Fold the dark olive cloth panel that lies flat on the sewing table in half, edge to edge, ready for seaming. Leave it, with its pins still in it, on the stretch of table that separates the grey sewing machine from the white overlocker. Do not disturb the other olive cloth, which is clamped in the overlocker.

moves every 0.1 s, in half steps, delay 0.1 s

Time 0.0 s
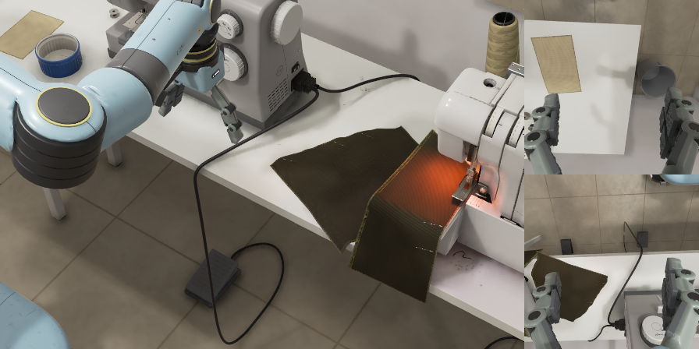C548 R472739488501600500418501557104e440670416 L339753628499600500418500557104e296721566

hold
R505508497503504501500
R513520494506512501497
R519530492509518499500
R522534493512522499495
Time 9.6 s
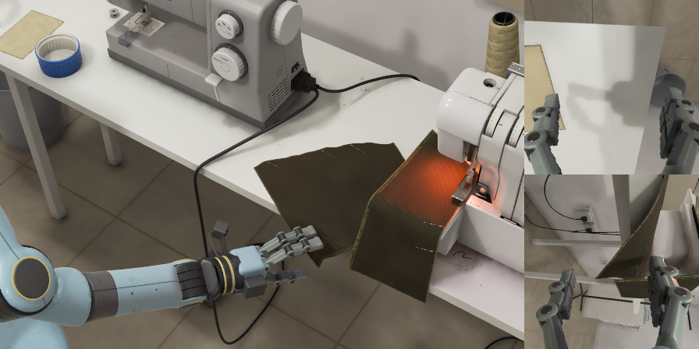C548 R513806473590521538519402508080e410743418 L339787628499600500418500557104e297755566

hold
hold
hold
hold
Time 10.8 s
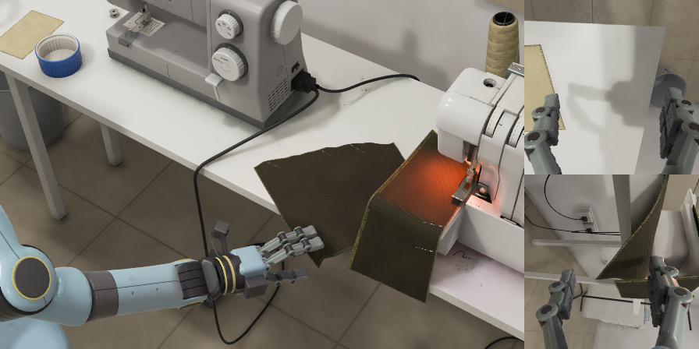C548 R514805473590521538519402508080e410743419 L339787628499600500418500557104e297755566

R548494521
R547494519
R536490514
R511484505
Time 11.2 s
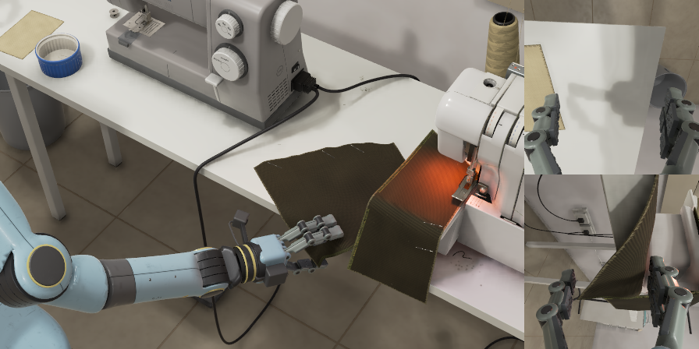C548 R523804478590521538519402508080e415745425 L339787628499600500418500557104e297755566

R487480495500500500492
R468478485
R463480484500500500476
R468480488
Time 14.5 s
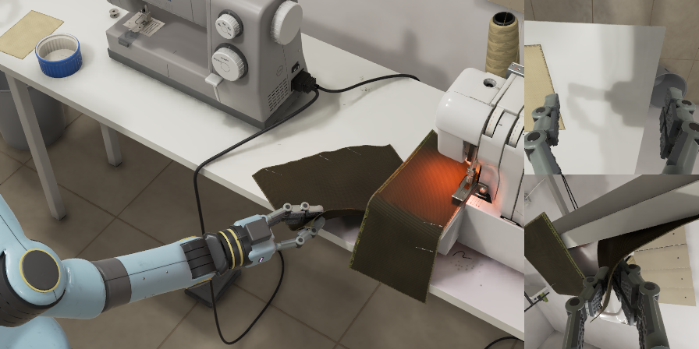C548 R517785477589510545458476588002e417731410 L339787628499600500418500557104e297755566

R493498512442492472500
R491498518438490472500
R488500525435490472500
R486500529436490473500
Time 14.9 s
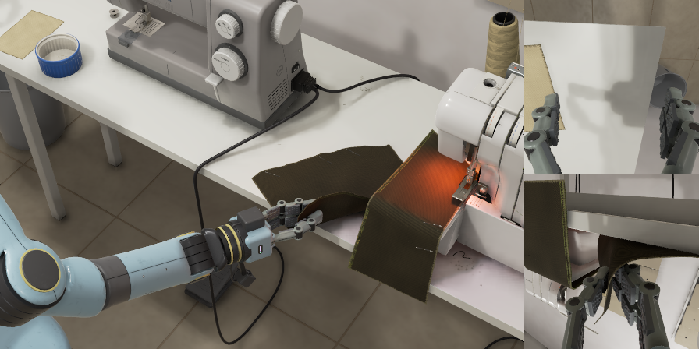C548 R515784479588512546453523585002e417731410 L339787628499600500418500557104e297755566

R482500531437488475500
R482498534438488477500
R482498534443490476500
R482498534449490479500
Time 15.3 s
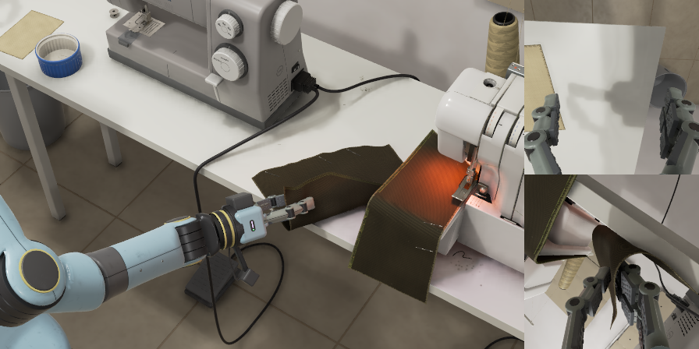C548 R512785486587517546455566561002e416732411 L339787628499600500418500557104e297755566

R484498533456490484500
R484498530465492487500
R486500529476494490500
R486500529486496493500
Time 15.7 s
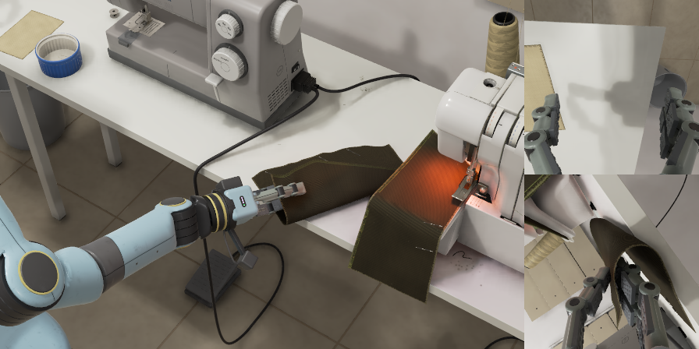C548 R509784493587520545462586533002e415735412 L339787628499600500418500557104e297755566

R486498529491496494500
R484498533493496493500
R483498536494494492500
R482500534496494493500
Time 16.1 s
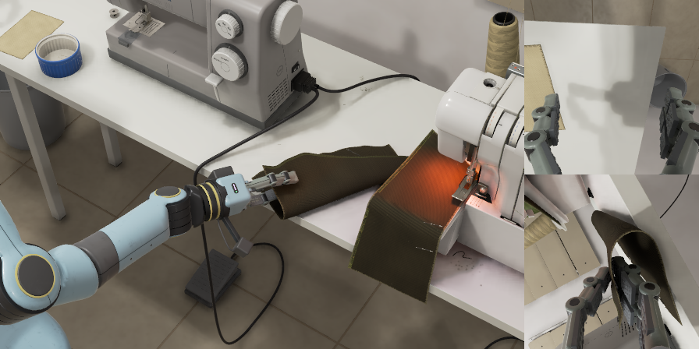C548 R506784499587520546466591525002e412740416 L339787628499600500418500557104e297755566

R482500531496492493500
R481500530494492492500
R479504526493490493500
R477506520494488494500
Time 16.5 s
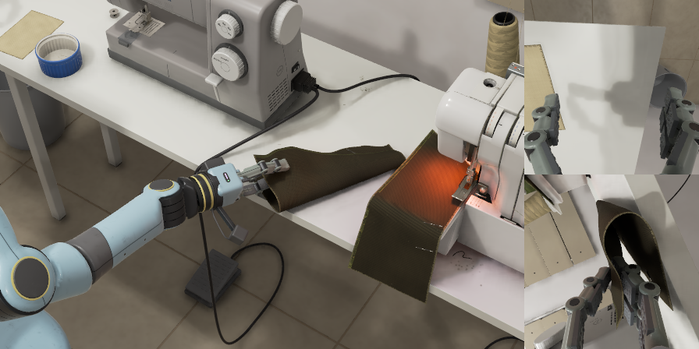C548 R502785506585517550470593520002e409744419 L339787628499600500418500557104e297755566

R476506514495488496500
R478508510495488496500
R481506508495490496500
R488504503
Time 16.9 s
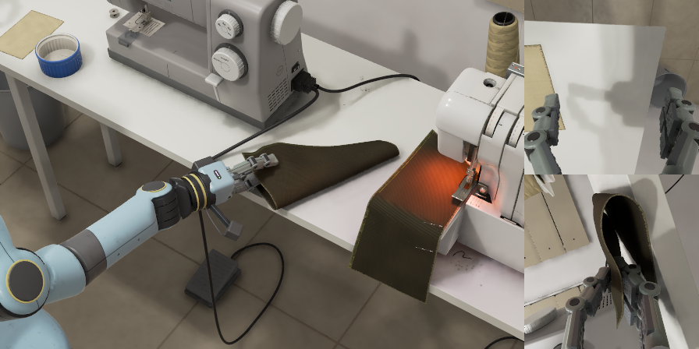C548 R497786510581516556472595514002e406746419 L339787628499600500418500557104e297755566

R496500501499498498500
R500500500
R500500500
hold
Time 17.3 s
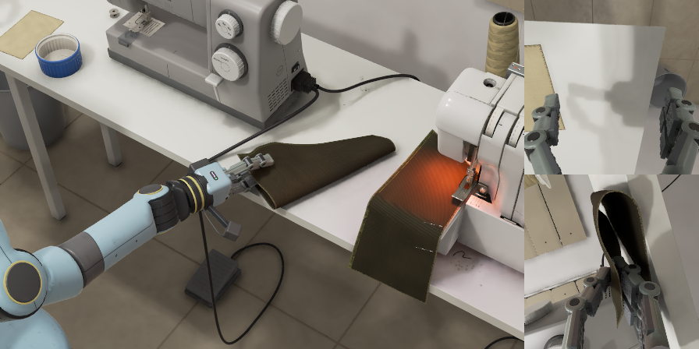C548 R496787510580516558473596511002e406746419 L339787628499600500418500557104e297755566

R500498500500500500512
hold
R500500500
hold
